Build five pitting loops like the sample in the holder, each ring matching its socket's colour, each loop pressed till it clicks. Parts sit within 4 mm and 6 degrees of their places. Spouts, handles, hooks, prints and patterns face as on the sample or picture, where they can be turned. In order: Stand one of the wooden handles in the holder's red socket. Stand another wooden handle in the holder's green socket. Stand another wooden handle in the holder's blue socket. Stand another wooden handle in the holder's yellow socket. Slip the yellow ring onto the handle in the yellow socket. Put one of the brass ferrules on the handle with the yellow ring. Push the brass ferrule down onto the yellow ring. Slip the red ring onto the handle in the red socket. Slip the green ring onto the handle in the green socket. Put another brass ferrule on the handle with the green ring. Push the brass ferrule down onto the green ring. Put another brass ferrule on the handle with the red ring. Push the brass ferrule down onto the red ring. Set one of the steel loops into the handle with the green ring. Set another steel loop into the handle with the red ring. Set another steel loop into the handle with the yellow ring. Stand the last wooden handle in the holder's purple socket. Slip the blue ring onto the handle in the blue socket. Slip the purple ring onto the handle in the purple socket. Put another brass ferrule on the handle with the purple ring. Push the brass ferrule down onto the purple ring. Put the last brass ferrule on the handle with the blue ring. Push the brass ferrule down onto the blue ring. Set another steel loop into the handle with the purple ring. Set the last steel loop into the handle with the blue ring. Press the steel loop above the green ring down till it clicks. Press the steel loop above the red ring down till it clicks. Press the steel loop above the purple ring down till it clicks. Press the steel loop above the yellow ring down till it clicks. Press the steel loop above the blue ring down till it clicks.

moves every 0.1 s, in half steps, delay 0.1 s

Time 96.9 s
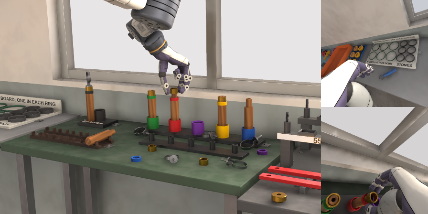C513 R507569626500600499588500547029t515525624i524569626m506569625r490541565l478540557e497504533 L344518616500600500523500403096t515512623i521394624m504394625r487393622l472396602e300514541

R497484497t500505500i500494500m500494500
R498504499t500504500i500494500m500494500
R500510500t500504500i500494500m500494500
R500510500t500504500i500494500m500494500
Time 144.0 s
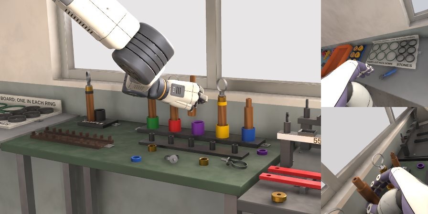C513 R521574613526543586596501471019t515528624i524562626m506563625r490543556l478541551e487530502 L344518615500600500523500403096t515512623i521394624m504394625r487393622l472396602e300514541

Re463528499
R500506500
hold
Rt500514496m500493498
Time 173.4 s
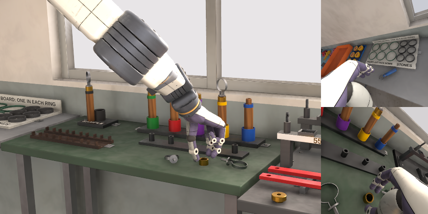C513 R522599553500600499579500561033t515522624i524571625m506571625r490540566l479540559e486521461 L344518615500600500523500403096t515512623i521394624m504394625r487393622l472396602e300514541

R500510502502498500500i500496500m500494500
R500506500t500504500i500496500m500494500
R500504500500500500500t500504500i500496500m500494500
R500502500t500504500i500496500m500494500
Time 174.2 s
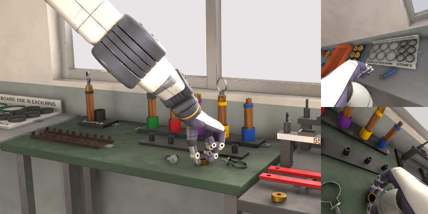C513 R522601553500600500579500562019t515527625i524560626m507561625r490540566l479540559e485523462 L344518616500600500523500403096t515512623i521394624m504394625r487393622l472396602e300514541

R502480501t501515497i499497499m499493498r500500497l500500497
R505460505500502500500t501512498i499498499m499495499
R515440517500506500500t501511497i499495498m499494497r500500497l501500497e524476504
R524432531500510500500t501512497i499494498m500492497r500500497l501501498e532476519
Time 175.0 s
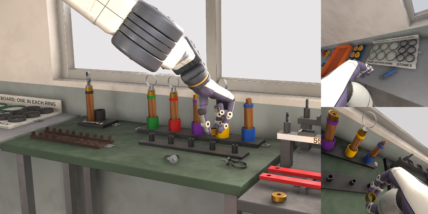C513 R531582563500600500584500555015t516530624i524561625m506560626r491540560l479540554e493517468 L344518615500600500523500403096t515512623i521394624m504394625r487393622l472396602e300514541

R562452573500512500500m500491496r499501498l500501498
R562454573500512500500i499493497e534476586
R562456575500512498500t501516495l500501499e532470589
R562460573500512498500t501517495i499492498m499490496r500501499l500501499
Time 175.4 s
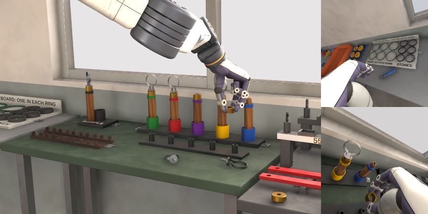C513 R544572578500600500588500547015t515530624i524561625m507560626r490540557l479541552e500514484 L344518615500600500523500403096t515512623i521394624m504394625r487393622l472396602e300514541

R558466568500512500500t501519494i498492498m499489495
R549474558500510500500r500502499
R538488544500508498500i498492497
R526498531
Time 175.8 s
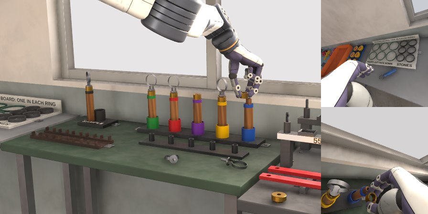C513 R555566591500600499591500541015t515530624i523561625m506560625r490542556l478542551e504508501 L344518616500600500523500403096t515512623i521394624m504394625r487393622l472396602e300514541

R515504517
R505502505
hold
hold
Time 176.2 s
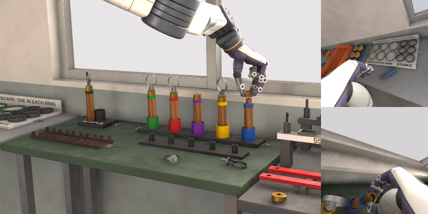C513 R557566594500600499592500539015t515530624i523561625m506560625r490542556l478542551e504507507 L344518616500600500523500403096t515512623i521394624m504394625r487393622l472396602e300514541

hold
R500508502
R500514502
R500518502
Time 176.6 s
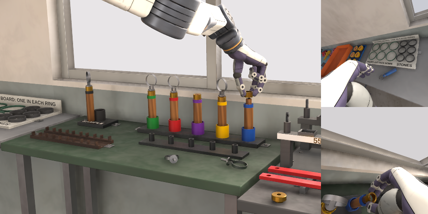C513 R557567594501600499592500539015t515530624i523561625m506560625r490542556l478542551e504507507 L344518615500600500523500403096t515512623i521394624m504394625r487393622l472396602e300514541

R500514500t500514496i499494498m500492496
R500512500t500505499i500498499m500497499
Rt500499500i500501500m500501500
Rt500497500i500503500m500503500
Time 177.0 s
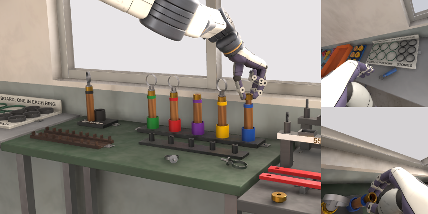C513 R557569594501600500592499539016t515529624i524561625m506560625r490542556l478542551e503508508 L344518615500600500523500403096t515512623i521394624m504394625r487393622l472396602e300514541

R500508500t500496500i500505500m500505500
Rt500495500i500507500m500509500r500500503l501498502
Rt500498500i500505500m500506500r500499504l500499503
Rr500500505l501498506
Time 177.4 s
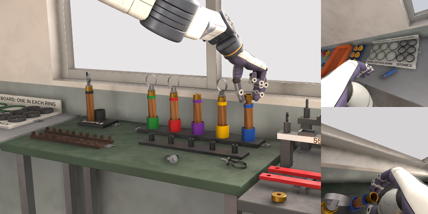C513 R557570594500600499592500539028t515524624i524567625m506567625r490542558l479541552e503509508 L344518616500600500523500403096t515512623i521394624m504394625r487393622l472396602e300514541

Rt500501500r500500504l500499504
Rr500500504
Rr500500502l500500502
R500496500r500500502
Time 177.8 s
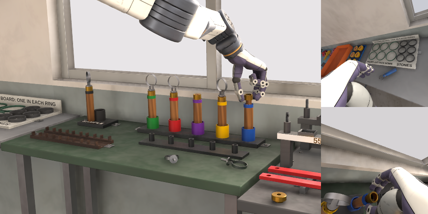C513 R557570594501600499592500539029t515525624i524569625m506569625r490542563l478540557e503509508 L344518616500600500523500403096t515512623i521394624m504394625r487393622l472396602e300514541

R500472500l500500502
R500450500t500505500i500496500m500495500r500498502
R498458499
R495484497t500505500m500495500
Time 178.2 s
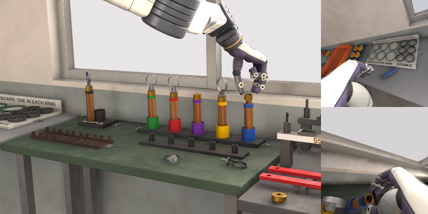C513 R557564594501600500592500539024t515527624i524567625m506566625r490541565l478540559e504507507 L344518615500600500523500403096t515512623i521394624m504394625r487393622l472396602e300514541

R496502499t500504500i500496500m500495500
R498510500500500502500t500504500m500495500
R500510502t500504500i500496500m500495500
R500508500t500504500i500496500m500495500
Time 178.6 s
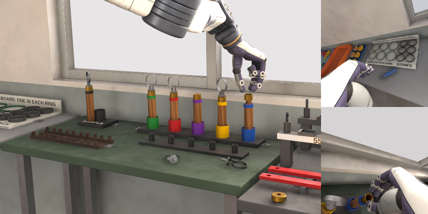C513 R557564594500600500592500539013t515532624i524562625m506560625r490540566l478540559e504507506 L344518616500600500523500403096t515512623i521394624m504394625r487393622l472396602e300514541

Rt500504500i500496500
R500502500t500504500i500496500
Rt500504499i500499500m500498499
Rt501514495i499494498m499493497r500501498l501500499
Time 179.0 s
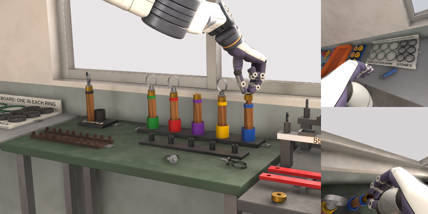C513 R557565594500600500592500539004t515537624i524557625m506556625r490540566l478540559e504507507 L344518615500600500523500403096t515512623i521394624m504394625r487393622l472396602e300514541

Rt499500500i500498500m500501500r500500501l501499501
R500504500t499497501m500502501r500500501
R500510500l500500501
R500520500
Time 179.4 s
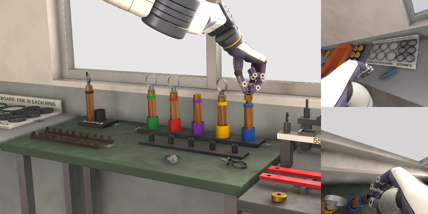C513 R557565594500600500592500539001t515539624i524555625m506555625r490540566l479539560e504507507 L344518615500600500523500403096t515512623i521394624m504394625r487393622l472396602e300514541

R500532498500502500500e495506505
R499550496i500502501m500501501
R501566496t501499500m500502501
R501566496
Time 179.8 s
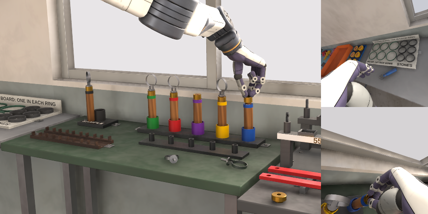C513 R557569594501600501592499539001t514538624i523554625m506554624r490540566l479539560e503508508 L343518615501600500523500403096t515512623i521394624m504394625r487393622l472396602e300513541

R499556494497500503500i501504501m501504502
Ri501505502m501505503
Rt501501500m501504502
R502556491t502508498i500499500m500500501r500500498l500500499
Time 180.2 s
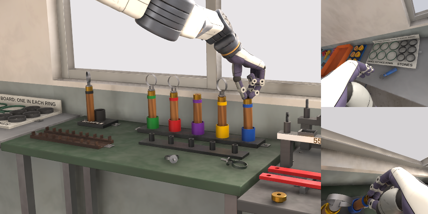C513 R557569595502600503592497539001t514537624i523553624m506553623r490540566l479539560e502509509 L343518614501600500523500403096t515512623i521394624m504394625r487393622l472396602e300514541

Rt502515495i499496499m499496499r500500497l500500497
R500550490t503518493i499495498m499495498r500500498l501500498
R502526491t503511496i500500499m500501500
R502498491t502497499i501511501m501510501r500500501l500500501
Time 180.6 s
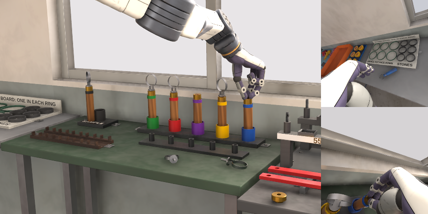C513 R557569595502600502592497539000t513538624i522551623m506553623r490540564l479539557e502509509 L343518615501600500523500403096t515512623i521394624m504394625r487393622l472396602e300514541

R500480490t502487501i502517502m501516502r500500502l500500502
R496466483499496502500t501483502i501517502m500515502
R483472457502488501500t500488501i500509501m500508501
R472490431503482503500
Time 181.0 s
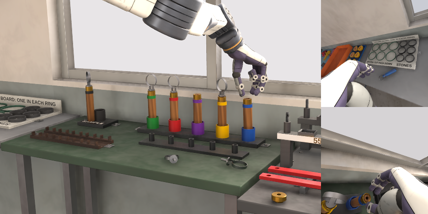C513 R556565592500600500591500541027t515527624i524569625m506569625r490540566l479539559e504507505 L345518616500600500523500403096t515512623i521394624m504394625r487393622l472396602e300514541

R470510415503478505500t500499500
R475518418505478505500
R479524425505480503500e482512412
R481518441503486503500
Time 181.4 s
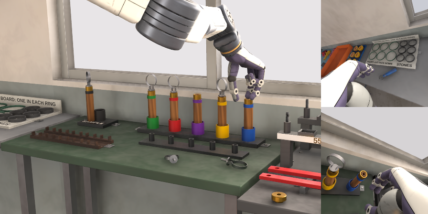C513 R551567576497600503585501553030t515524624i524570625m506569625r490540566l479539559e502510486 L344518615500600500523500403096t515512623i521394624m504394625r487393622l472396602e300513541

R487510466500492502500
R495504487
hold
hold
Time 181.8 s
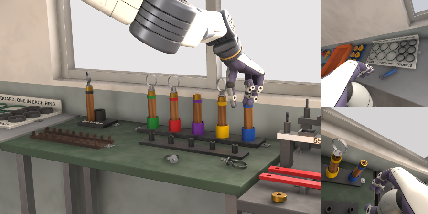C513 R548569570496600504582501558030t515524624i524570625m506569625r490540566l479539559e500511477 L344518615500600500523500403096t515512623i521394624m504394625r487393622l472396602e300514541

hold
hold
hold
hold
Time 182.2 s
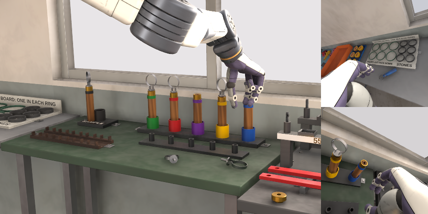C513 R549569570496600504582501558030t515524624i524570625m506569625r490540566l479539559e500511477 L344518615500600500523500403096t515512623i521394624m504394625r487393622l472396602e300514541

Rt500499500i500501500m500499500
Rt500492502i499510502m499492496
Rt499479502i496523502m499481479
Rt500470500i494530499m500476460
Rt500473497i494525496m500485459
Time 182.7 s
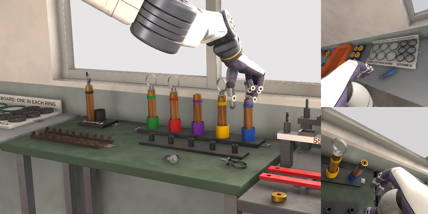C513 R549569570496600504582501558040t515515626i522581628m506559618r490540566l479539559e500511477 L344518616500600500523500403096t515512623i521394624m504394625r487393622l472396602e300514541

Ri497513497m501494476
Ri497505498m501500489
Rt500497499m500500495
hold
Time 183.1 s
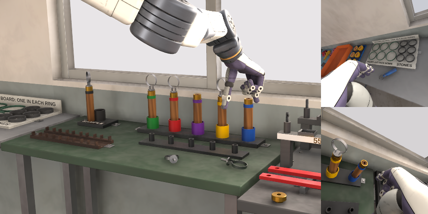C513 R549569570496600504582501558070t515489623i517605624m506543578r490540566l479539559e500511477 L344518615500600500523500403096t515512623i521394624m504394625r487393622l472396602e300514541

R499504496t500511501i499488502
R497510488500496502500t500516502i500488502
R493520481502492501500t500515501i500486501
R492526475502490501500t500511500i500489500
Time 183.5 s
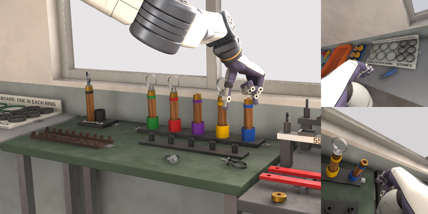C513 R548570569495600503581502558057t515498625i515596626m506544574r490540566l479539559e499511476 L344518616500600500523500403096t515512623i521394624m504394625r487393622l472396602e300514541

R490532469502490501500t500510500i500489500
R489536466503488503500t500512500i500489500
R486540462503484503500t500511500i500489500
R485544458503482503500t500509500i500489500
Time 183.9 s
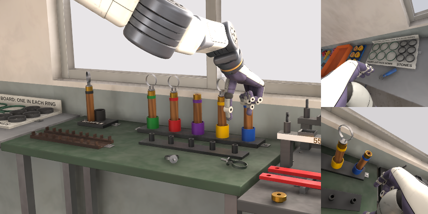C513 R546576564494600505577502564036t515512625i515582626m506544574r490540566l479539559e497512471 L344518615500600500523500403096t515512623i521394624m504394625r487393622l472396602e300514541

R487548456503484503500t500509500i500488500
R487548458503484503500t500509500i500494500
R488544462503484503500t500503500i500495500
R490540467503486503500i500497499
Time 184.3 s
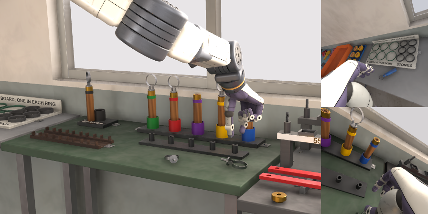C513 R543585555491599506568502573018t515523625i515569626m506544574r490540566l479539559e494512465 L344518615500600500523500403096t515512623i521394624m504394625r487393622l472396602e300514541

R490538469503488503500t501507498i501490498m500500499r500500499l500500499e484512485
R492532477502490501500t500503500i500499500m501500500r499500500l500499500e481520490
R494528483502492501500t500501500
R497524488m500500501r500500501l500500501
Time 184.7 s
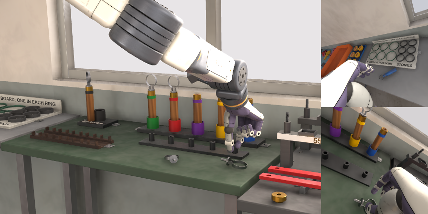C513 R541592549488599507561502579009t516529624i516563625m506544574r490540565l479539559e492514462 L344518615500600500523500403096t515512623i521394624m504394625r487393622l472396602e300514541

R499518494500496500500
R500510498500498500500
R500502500
hold
